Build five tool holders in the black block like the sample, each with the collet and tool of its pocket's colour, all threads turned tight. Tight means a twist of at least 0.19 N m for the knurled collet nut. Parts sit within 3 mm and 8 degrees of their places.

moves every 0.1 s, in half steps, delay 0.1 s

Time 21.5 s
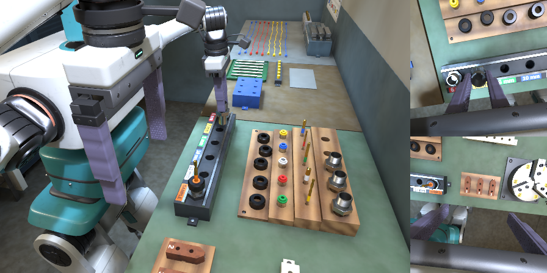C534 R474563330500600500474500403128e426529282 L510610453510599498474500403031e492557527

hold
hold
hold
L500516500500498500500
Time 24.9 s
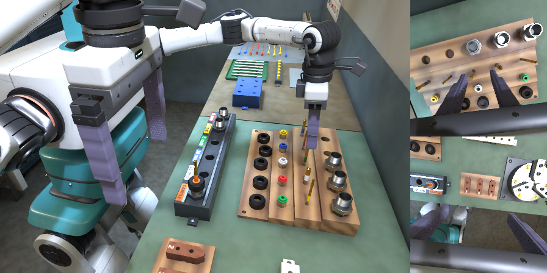C534 R474563330500600500474500403128e426529282 L569610404510599496467500406050e521553471

L576532484
L547552491501502496500
L524556497
L511548502
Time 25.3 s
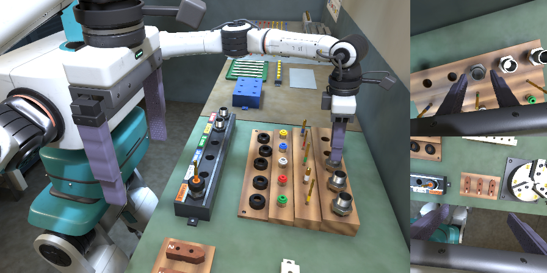C534 R474563330500600500474500403128e426529282 L583618401511599496465500406050e520557455

L503528502
hold
L500502500
hold
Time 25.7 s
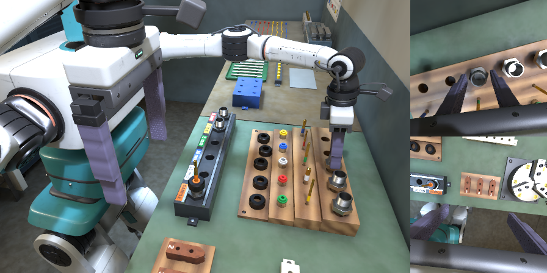C534 R474563330500600500474500403128e426529282 L583623401512599496465500406050e521560455

L502500501
hold
L500498500500500500473
hold
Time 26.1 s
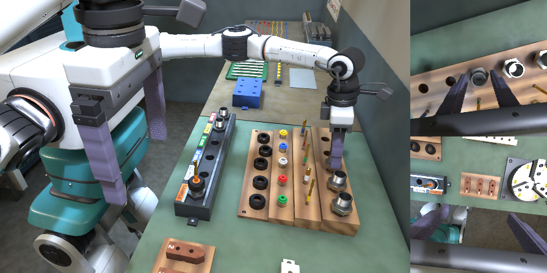C534 R474563330500600500474500403128e426529282 L584623401512599496465500406050e521560455

L500500500
hold
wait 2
L500490500
L500468500500500500490
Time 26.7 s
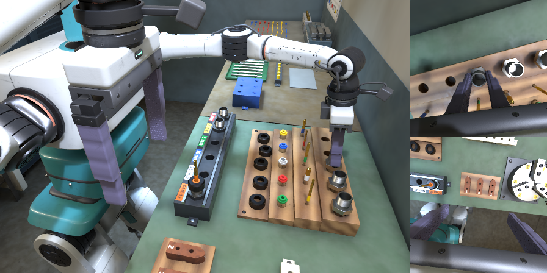C534 R474563330500600500474500403128e426529282 L583623401512599496465500406031e521560455

L497434501
L490404501
L475394505
L453406512
